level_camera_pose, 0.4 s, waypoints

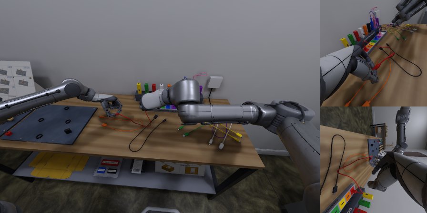R -55 370 416, -20 67 71, -96 0 -27, 14, tips 15 29 134, 16 72 135, 7 47 80, -11 43 71. L -238 461 437, 27 92 -28, -71 0 -70, 0, tips 18 -41 122, 19 -63 123, 7 -48 67, -11 -46 60. Base. Head 4 42. Camera 557, 0 67 74, 100 0 0
R486593354480567571404500473014t500500500i500500500m500500500r500500500 L440615359527592472429500430000t500500500i500500500m500500500r500500500 B500500500 E500500

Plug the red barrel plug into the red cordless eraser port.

Ri499500500 L446609359549576457434500425000t501491496i502509496
